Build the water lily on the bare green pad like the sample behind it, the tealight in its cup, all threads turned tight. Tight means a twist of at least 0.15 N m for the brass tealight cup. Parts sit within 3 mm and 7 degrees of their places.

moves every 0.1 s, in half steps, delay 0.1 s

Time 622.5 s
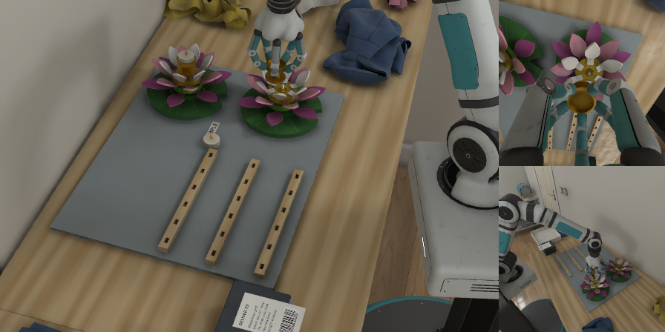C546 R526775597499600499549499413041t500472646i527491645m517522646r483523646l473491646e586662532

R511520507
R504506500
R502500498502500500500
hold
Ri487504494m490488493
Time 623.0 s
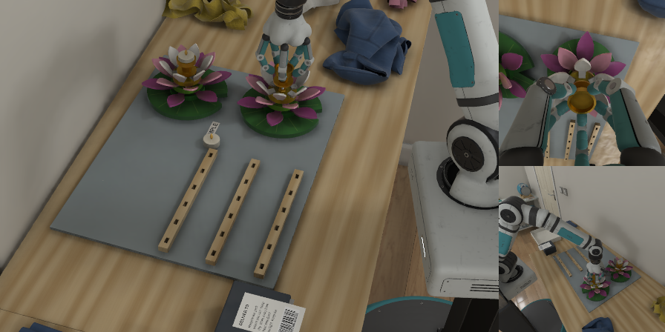C546 R530781600500600500548500412041t500472646i527491645m517522646r483523646l473491646e586663535

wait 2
R500500500
R500504500
R500508498
R502508498
R502508500
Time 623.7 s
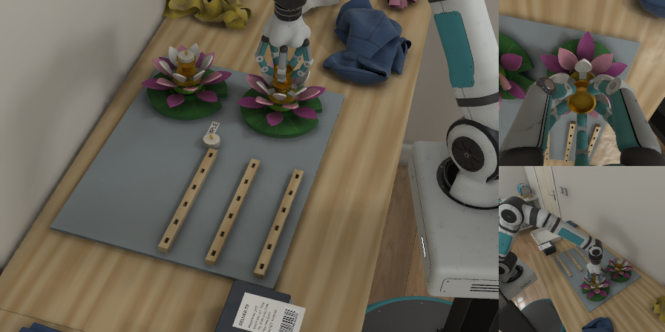C546 R529782600500600500548500412041t500472646i527491645m517523646r483523646l473491646e585664535

R502508500
R502506500
R502504498
R502502498
hold
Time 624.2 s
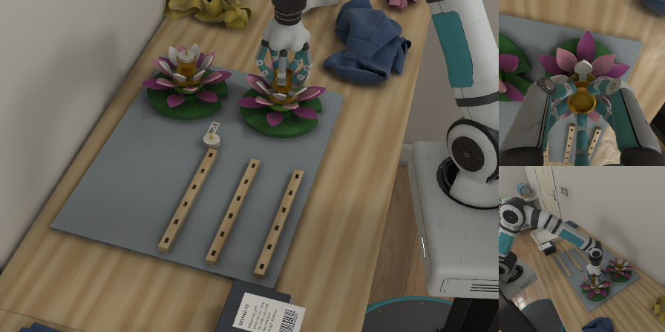C546 R530785600500600500548500412041t500472646i527491645m517523646r483523646l473491646e584665536

hold
R500498500500544500500i488504495m490489494r508487493l513505494
R500498500500586500500t500509496i489503495m491490494r507488494l512505495
R500498500500602500500t500508497i490503496m491491495l511504496
R502498500500604500500r507489495
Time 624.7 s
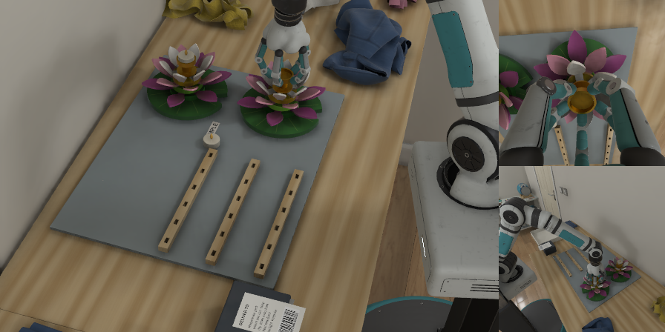C546 R530785600500600500508500400041t500472646i527491645m517523646r483523646l473491646e584665536

R502498500500604500500t500507497i491503496r507490495l510504496
R500498500500604500500
R500498500500602500500
R500498500500602500500m492492496r506490495
R502498500500602500500l510503496
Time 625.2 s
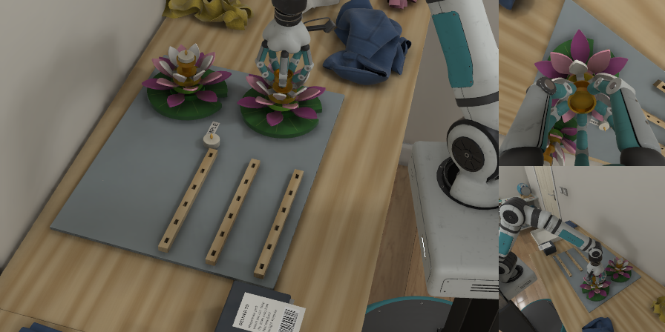C546 R530785600500600500422500438041t500472646i527491646m517523646r483523646l473491646e584665536

R502498500500604500500
R500498500500604500500
R500498500500602500500
R502498500500602500500
R502498500500604500500
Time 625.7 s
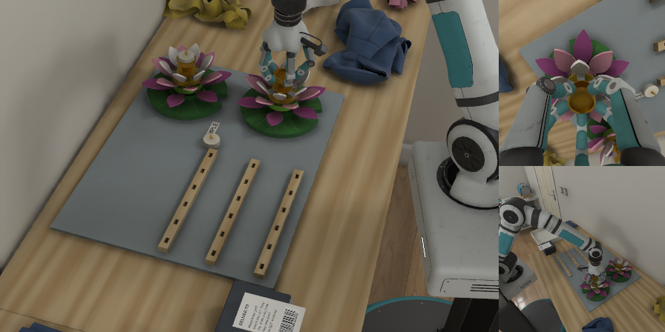C546 R530785600500600500405500530041t500471646i527491646m517523646r483523646l473490646e584665536

R502498500500604500500
R502498500500602500500
R502498500500602500500
R502498500500602500500
R502498498500604502500
